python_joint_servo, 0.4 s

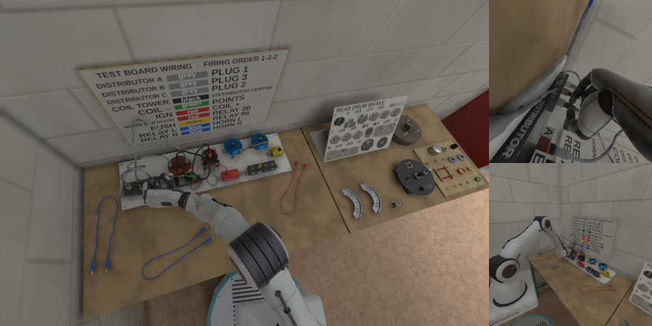R joints -31 52 100 -20 -67 -46, 675 504 86, 87 42 -23, -43 90 1, 3, tips 21 50 154, 25 83 157, 9 64 89, -14 62 79, -32 60 72. Torso joints 539. Base. Camera 300 244 989, 42 -14 -89, -9 -99 11
arm.servo_j([-0.548, 0.910, 1.747, -0.355, -1.169, -0.796])
arm.gripper.move(0.003)
arm.move_thumb(0.021, 0.050, 0.154)
arm.move_index(0.025, 0.083, 0.157)
arm.move_middle(0.009, 0.064, 0.089)
arm.move_ring(-0.014, 0.062, 0.079)
arm.move_little(-0.032, 0.060, 0.072)
torso.move(0.539)
base.move(0.000, 0.000, 0.000)

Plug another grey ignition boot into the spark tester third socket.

arm.servo_j([-0.548, 0.712, 1.827, -0.724, -0.838, -0.468])
arm.gripper.move(0.012)
arm.move_thumb(0.024, 0.043, 0.155)
arm.move_index(0.024, 0.092, 0.156)
arm.move_middle(0.009, 0.063, 0.101)
arm.move_ring(-0.014, 0.059, 0.089)
arm.move_little(-0.031, 0.057, 0.079)
